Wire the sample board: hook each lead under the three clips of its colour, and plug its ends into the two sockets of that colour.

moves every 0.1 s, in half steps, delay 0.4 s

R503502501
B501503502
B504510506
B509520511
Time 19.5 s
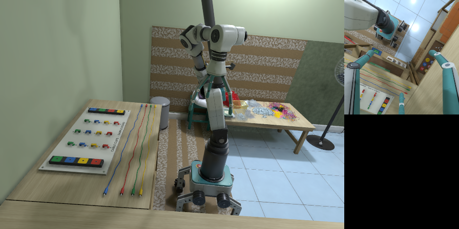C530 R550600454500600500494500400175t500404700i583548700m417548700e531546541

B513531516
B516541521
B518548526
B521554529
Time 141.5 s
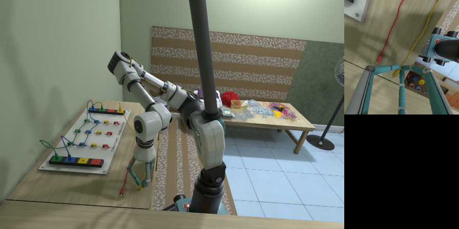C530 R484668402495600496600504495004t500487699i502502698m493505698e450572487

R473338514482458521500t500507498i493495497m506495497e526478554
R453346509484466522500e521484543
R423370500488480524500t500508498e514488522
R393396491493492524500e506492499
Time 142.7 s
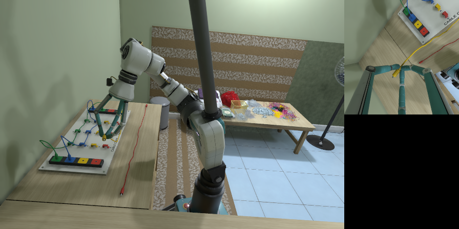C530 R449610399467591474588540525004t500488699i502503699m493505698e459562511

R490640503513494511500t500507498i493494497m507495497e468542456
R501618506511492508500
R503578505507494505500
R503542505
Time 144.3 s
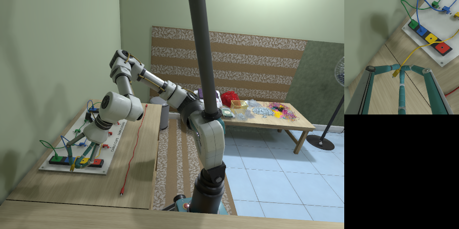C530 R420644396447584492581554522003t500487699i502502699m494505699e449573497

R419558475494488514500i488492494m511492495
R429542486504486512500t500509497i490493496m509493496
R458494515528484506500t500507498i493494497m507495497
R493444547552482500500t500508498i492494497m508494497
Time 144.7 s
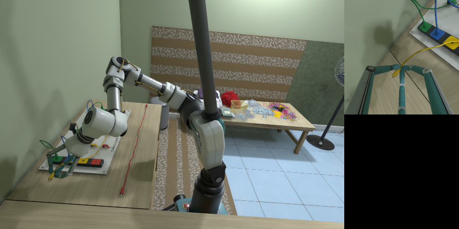C530 R402653391439579493577561519003t500488699i502502699m494505699e446579490

R519416567569482497500m507495497
R535416574578482497500i492494496m508494497e548418441
R538436575582482497500t500509497i491494496e548430432
R541454573583484499500t500510497i490493495m510493496e544446425
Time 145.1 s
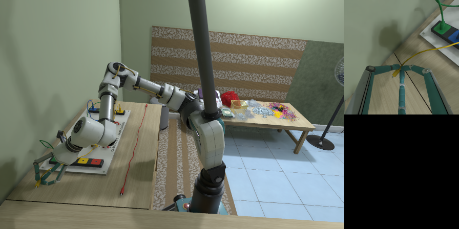C530 R391658390436577494572563528003t500488699i502502699m494505699e443585488

R543468572583484499500t500509497i491494496m508494496e538462419
R544484574584488501500t500510497i490493495m510493496e535474420
R547504584584494501500t500508497i492494496m508494496e542474408
R549528596582504502500e546480399
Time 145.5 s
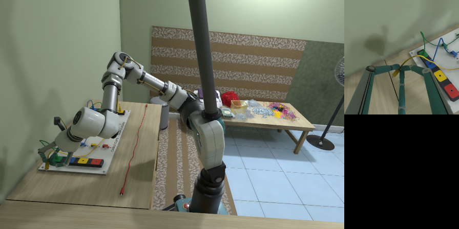C530 R396645403436575519568543559003t500488699i502503699m493505699e450572483

R549550605574514504500t500509497e535502395
R546568604563520507500t500508498m508494497e527522393
R532578582544520506500t500509497i491493495m509493496e520532401
R521576557527514504500t500508497i492494496m508494497e510538420
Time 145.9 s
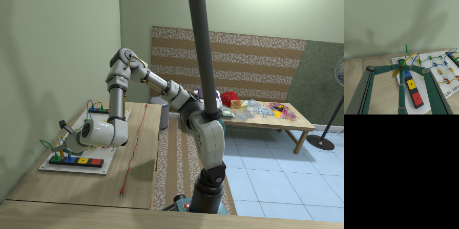C530 R403642417434559547564511576003t500488699i502503699m494505699e456566473

R512568532514508501500e503540437
R507560517e494544454
R504542507
R502522504
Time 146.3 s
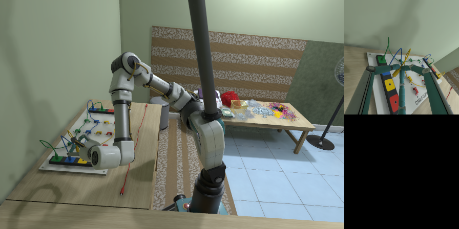C530 R410651433438537569570488570003t500488699i502502699m493505699e461566459

hold
hold
hold
hold
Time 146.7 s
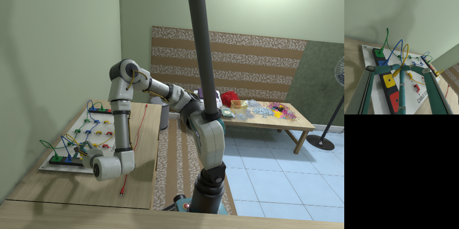C530 R411660436439534572572485568003t500488699i502502699m493505699e461570453

R504512498
R504520495
R502524499
R500522504
R501516506
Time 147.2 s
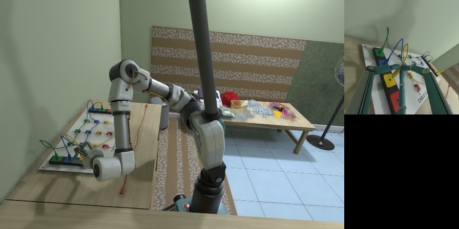C530 R411660436439534572572485568003t500488699i502502699m493505699e460571453

R504512503
R507508496
R511508494
R513508491t500510497i490493495m509493496
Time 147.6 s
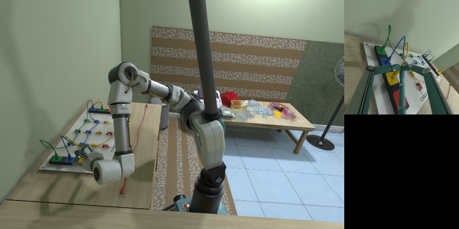C530 R411663436440534572572485568003t500488699i502502699m493505699e460573452

R514510493t500511497i488492495m510492496
R513512495t500512496i487491494m511492495
R512516498
hold
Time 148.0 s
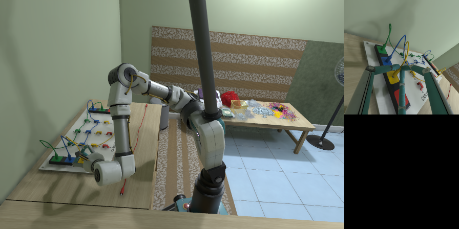C530 R411664435439534572572485568003t500488699i503503699m494505699e460574451

hold
hold
R502512504
hold
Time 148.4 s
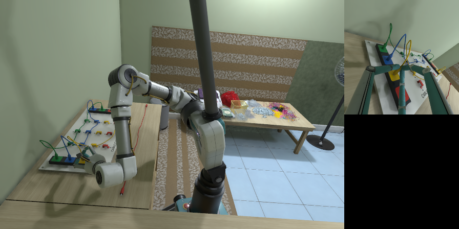C530 R413665434439533572572486568003t500488699i503503699m495505699e460575449

hold
R503514505
R504518507
R506522506
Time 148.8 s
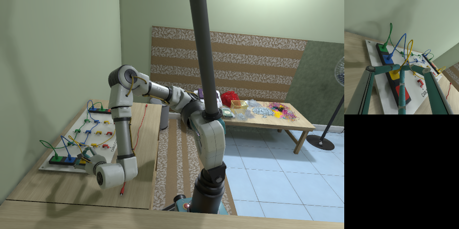C530 R414665433439533572572486568003t500488699i503503699m495505699e460575449

R504522507
R506520506
hold
hold
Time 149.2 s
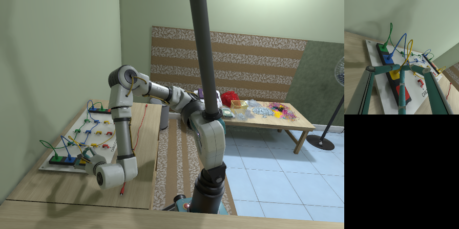C530 R414666433439533572572486568003t500488699i503503699m495505699e460576449

R501506506
R499496503i487492494
R499494503t500508498i492495496m506495497
R500494504t500501500i503500499m498499500
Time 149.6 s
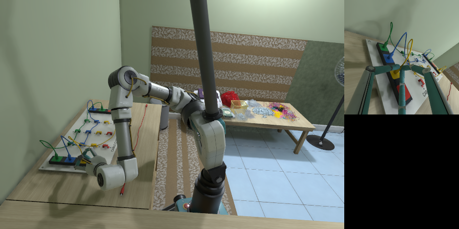C530 R414666433439533572572487568003t500488699i503503699m495505699e460576448

R500496504t500497501i510504501m493502501
Rt500497501i512505501m493502501
Rt500497500i510504501
Ri503502500
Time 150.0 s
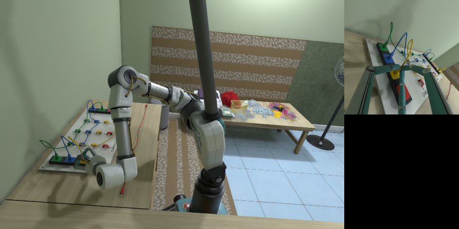C530 R414666433439534572572486568003t500488699i502503699m494505699e460576449

Rt500499500
R504500500t500501500
R518488483t500501500i499499500e519502467
R531470465
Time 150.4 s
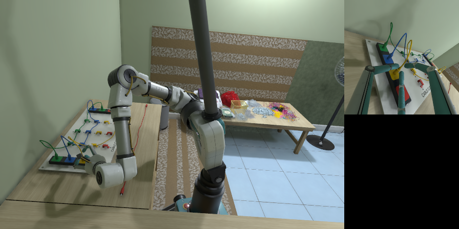C530 R413665434439534572572485568019t500484700i514508700m487507700e460575450

R541436453
R542402455498500501500t500501500i499499500m502499500
R531372470496504500500m501500500e543440504
R519360490489508497500i499500500e538430530
R496384527471518493500
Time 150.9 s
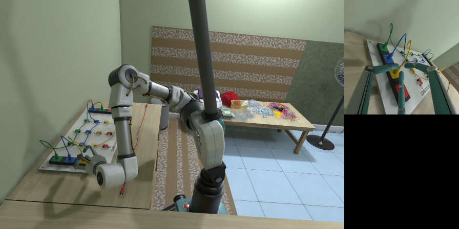C530 R415664431439534572572485568018t500485700i514508700m487507700e462574448

R476422561455528488500
R457460586440538484500
R450484597434542483500e462484651
R448494602432542482500e466496658
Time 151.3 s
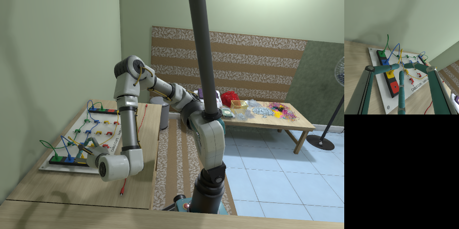C530 R421646425441536572573487567016t500486699i513507700m488507700e468564450

R449500604432542482500e471508663
R450502606432542482500e477520666
R451504608432542482500e483534665
R450510610432542482500e493546667
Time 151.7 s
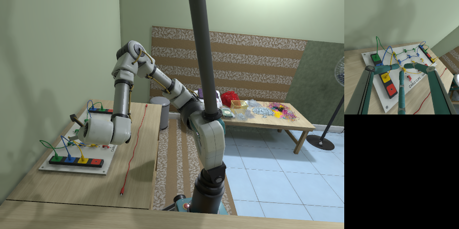C530 R416637436457560567583498555016t500486699i512507700m488507700e464556473

R448520616432542482500e501558665
R447540621437540484500e506572656
R446558624442536485500e508584643
R454568610455528488500e509576611
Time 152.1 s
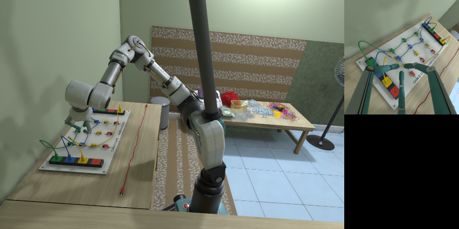C530 R409639451479586546594506533016t500486699i512507700m488507700e460558504

R461562589466522491500
R477542555479514495500
hold
hold
